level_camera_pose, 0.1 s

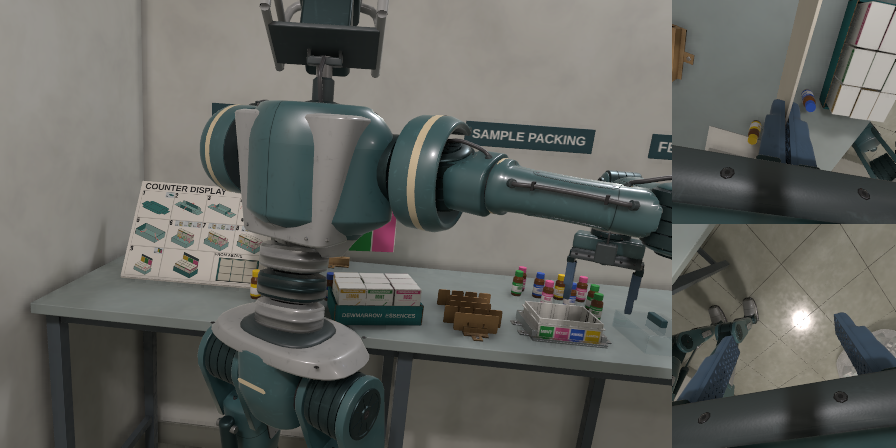R 509 287 815, -1 100 0, 82 0 -57, 90. L 92 202 1305, 0 100 0, 8 -1 -100, 1. Base. Camera 482, 2 21 98, 100 -7 0
R627572454499600500582500443090 L523550576500600500508499400001 B500500500

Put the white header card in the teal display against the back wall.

L527551562500600499511499401000
